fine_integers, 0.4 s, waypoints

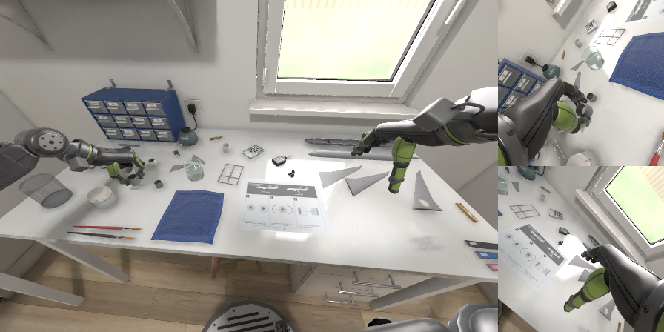R 327 -326 250, 0 0 -100, 100 0 0, 96, tips 15 -12 123, 21 106 124, 4 106 125, -13 107 122, -28 104 102. L 542 315 92, 0 1 -100, -72 69 1, 25, tips 15 -25 125, 24 -65 125, 7 -66 125, -10 -42 57, -22 -41 51. Base. Camera 102 -12 500, 73 -11 -68, -15 -99 0
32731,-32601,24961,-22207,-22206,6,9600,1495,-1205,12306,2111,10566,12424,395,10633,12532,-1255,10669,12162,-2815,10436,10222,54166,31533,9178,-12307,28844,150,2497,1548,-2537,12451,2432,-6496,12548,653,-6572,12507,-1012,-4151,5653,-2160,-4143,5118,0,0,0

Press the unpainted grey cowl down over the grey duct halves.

32816,-32657,24891,-22198,-22195,5,9600,1492,-1201,12307,2112,10562,12425,393,10631,12533,-1256,10666,12164,-2816,10434,10224,59112,28328,8200,-12365,28825,197,1110,1625,-3513,12252,2348,-5982,12425,619,-6049,12336,-1005,-4290,5593,-2107,-4115,5118,5,-34,2
